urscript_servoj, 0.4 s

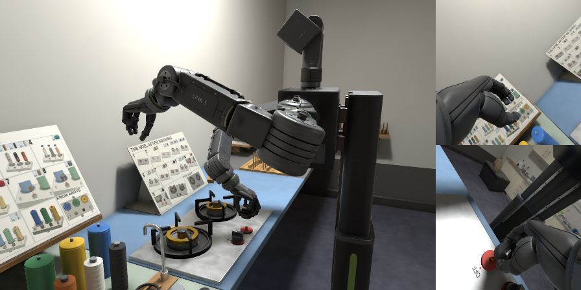R joints 79 -1 -113 98 115 -76 -106, 237 52 81, -3 -1 -100, -95 -31 3, 30, tips 13 17 104, 20 60 105, 5 60 105, -8 36 47, -18 35 43. L joints 96 102 -74 125 92 -52 11, 440 381 406, 34 -9 -94, -91 24 -35, 22, tips 13 -22 104, 20 -56 105, 5 -56 105, -8 -34 55, -18 -33 50. Torso joints 776. Base. Camera -47 1081 555, 35 -91 -21, -93 -36 0
servoj([1.3718, -0.0254, -1.9730, 1.7023, 2.0033, -1.3305, -1.8504]) # right
rq_move(161) # right
set_thumb([0.013, 0.017, 0.104]) # right
set_index([0.020, 0.060, 0.105]) # right
set_middle([0.005, 0.060, 0.105]) # right
set_ring([-0.008, 0.036, 0.047]) # right
set_little([-0.018, 0.035, 0.043]) # right
servoj([1.6780, 1.7844, -1.2925, 2.1773, 1.5988, -0.9066, 0.1946]) # left
rq_move(186) # left
set_thumb([0.013, -0.022, 0.104]) # left
set_index([0.020, -0.056, 0.105]) # left
set_middle([0.005, -0.056, 0.105]) # left
set_ring([-0.008, -0.034, 0.055]) # left
set_little([-0.018, -0.033, 0.050]) # left
set_torso([0.776])
set_base([0.000, 0.000, 0.0000])

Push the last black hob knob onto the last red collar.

servoj([1.2917, -0.0295, -1.9950, 1.6274, 1.9550, -1.3213, -1.8698]) # right
rq_move(207) # right
set_thumb([0.014, 0.037, 0.099]) # right
set_index([0.019, 0.049, 0.103]) # right
set_middle([0.004, 0.050, 0.102]) # right
set_ring([-0.008, 0.035, 0.047]) # right
servoj([1.6776, 1.7850, -1.2932, 2.1780, 1.5983, -0.9055, 0.1947]) # left
rq_move(187) # left
set_middle([0.005, -0.057, 0.105]) # left
set_base([0.000, 0.000, 0.0001])
